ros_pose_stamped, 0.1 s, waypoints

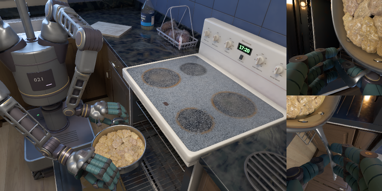R 940 224 344, 67 67 -30, 8 34 94, 6, tips 0 -26 232, 37 2 230, 0 8 233, -37 9 232. L 534 437 340, 21 90 -37, -7 -37 -93, 0, tips 0 16 231, 37 -3 230, 0 -12 233, -37 -2 229. Camera 1508 109 1270, -73 34 -59, 42 91 2
right_pose: {position: {x: 0.9396, y: 0.2243, z: 0.3442}, orientation: {x: 0.241, y: 0.771, z: 0.522, w: 0.275}}
right_gripper: {position: 0.0057}
right_thumb: {thumb_x: 0.0000, thumb_y: -0.0263, thumb_z: 0.2321}
right_index: {index_x: 0.0368, index_y: 0.0017, index_z: 0.2302}
right_middle: {middle_x: 0.0000, middle_y: 0.0077, middle_z: 0.2329}
right_ring: {ring_x: -0.0368, ring_y: 0.0086, ring_z: 0.2321}
left_pose: {position: {x: 0.5337, y: 0.4370, z: 0.3396}, orientation: {x: -0.824, y: 0.086, z: -0.068, w: 0.556}}
left_gripper: {position: 0.0000}
left_thumb: {thumb_x: 0.0000, thumb_y: 0.0162, thumb_z: 0.2314}
left_index: {index_x: 0.0368, index_y: -0.0032, index_z: 0.2301}
left_middle: {middle_x: 0.0000, middle_y: -0.0122, middle_z: 0.2325}
left_ring: {ring_x: -0.0368, ring_y: -0.0015, ring_z: 0.2294}

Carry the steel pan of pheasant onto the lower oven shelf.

right_pose: {position: {x: 0.9420, y: 0.2652, z: 0.3138}, orientation: {x: 0.225, y: 0.777, z: 0.527, w: 0.261}}
right_gripper: {position: 0.0000}
right_thumb: {thumb_x: 0.0000, thumb_y: -0.0009, thumb_z: 0.2212}
right_index: {index_x: 0.0369, index_y: 0.0009, index_z: 0.2300}
right_middle: {middle_x: 0.0000, middle_y: -0.0007, middle_z: 0.2294}
right_ring: {ring_x: -0.0369, ring_y: 0.0012, ring_z: 0.2292}
left_pose: {position: {x: 0.5321, y: 0.4803, z: 0.3067}, orientation: {x: -0.833, y: 0.059, z: -0.046, w: 0.549}}
left_thumb: {thumb_x: 0.0000, thumb_y: -0.0059, thumb_z: 0.2208}
left_index: {index_x: 0.0369, index_y: -0.0022, index_z: 0.2295}
left_middle: {middle_x: 0.0000, middle_y: -0.0039, middle_z: 0.2292}
left_ring: {ring_x: -0.0369, ring_y: -0.0017, ring_z: 0.2297}
